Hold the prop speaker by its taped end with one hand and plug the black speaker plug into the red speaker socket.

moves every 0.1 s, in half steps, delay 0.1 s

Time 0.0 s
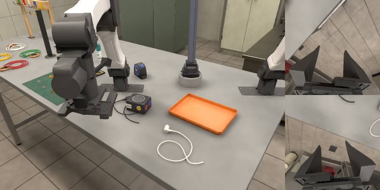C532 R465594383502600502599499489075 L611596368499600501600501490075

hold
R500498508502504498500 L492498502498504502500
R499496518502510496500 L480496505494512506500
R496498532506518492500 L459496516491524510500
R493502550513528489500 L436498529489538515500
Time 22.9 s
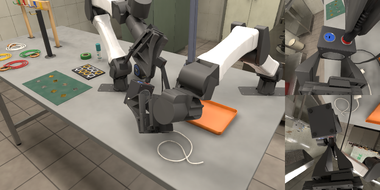C532 R505572399540543419567547558014 L488587394425548545566556550060

R346718618592534579500 L555226603539550566500
R346714616 L555230601537552566500
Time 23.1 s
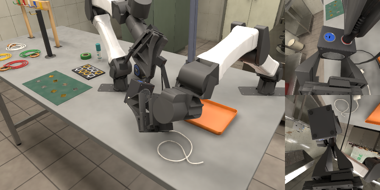C532 R505572399540544419567547558014 L488586394424547545565557551060

R356700605584532572500 L551246597533548562500
R369686593577528566500 L545266590531546556500
R382674580569526562500 L538286580527540551500
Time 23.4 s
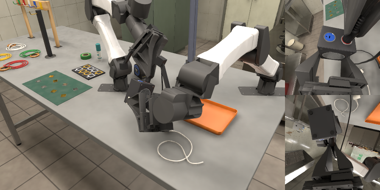C532 R505572399540544419567546558014 L488586394424547545565557550060

R394664569563524555500 L532308572526536547500
R405648559556522549500 L527326563524532543500
R417632550550520543500 L523344557520526539500
R430616538542518536500 L516362547518522535500
R442598529536514530500 L510380539514518531500
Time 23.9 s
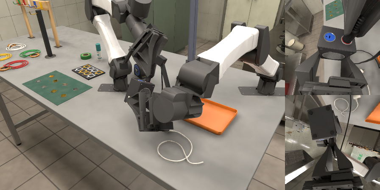C532 R505571399539543419567547557014 L488587394425549545567556549060

R453582524529512524500 L508400530513516527500
R463564518523510517500 L505418522511512523500
R473548513517508513500 L503436516507508518500
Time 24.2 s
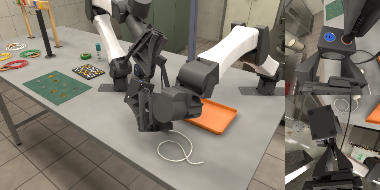C532 R505570398540542418567547557014 L488587394426549545567556549060

R486528505510504507500 L502458506503504512500
R502498496500500498500 L500488496500500506500
R517470489490496491500 L499514486496496500500
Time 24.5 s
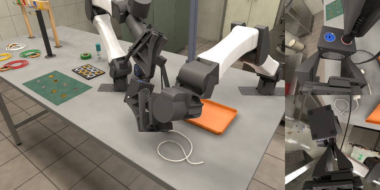C532 R505569398540541418567548556014 L488588394426549545567556548060

R519462487487496489500 L499518486494494498500
R519466489489496489500 L497514488
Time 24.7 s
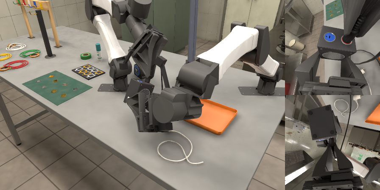C532 R505569398540541418567548557014 L488589393426550545567556548060

R510482493494498494500 L496498496498498502500
R502496496498502498500 L498478500500500506500
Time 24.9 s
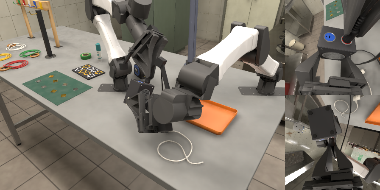C532 R505570398540542418567548557014 L488589393426550545567556549060

R498498496500502498500 L498474502
hold
R500498496 L498474502
hold
R502498498500500498526 L498474500500500506500
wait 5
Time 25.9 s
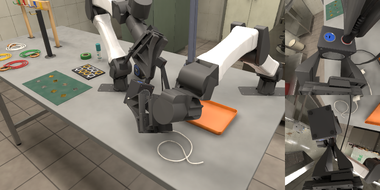C532 R505570398540542418567548557014 L488589394426549545567556549060

hold
hold
